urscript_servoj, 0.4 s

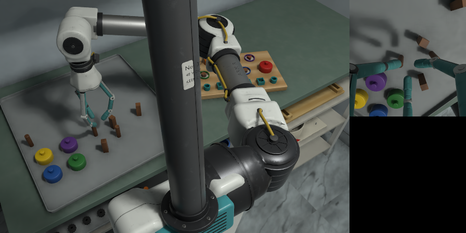R joints 103 23 -83 90 -87 98 47, 543 11 85, -1 0 -100, -94 -34 1, 26, tips 0 -20 199, 17 10 199, -17 9 199. Torso joints 219. Base. Camera -164 134 836, 59 -33 -74, -49 -87 0
servoj([1.7917, 0.4021, -1.4536, 1.5674, -1.5170, 1.7139, 0.8267])
rq_move(217)
set_thumb([0.000, -0.020, 0.199])
set_index([0.017, 0.010, 0.199])
set_middle([-0.017, 0.009, 0.199])
set_torso([0.219])
set_base([0.000, 0.000, 0.0000])

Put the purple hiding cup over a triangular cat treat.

servoj([1.7899, 0.1701, -1.4678, 1.3938, -1.5441, 1.6855, 0.8813])
rq_move(218)
set_base([0.000, 0.000, 0.0001])
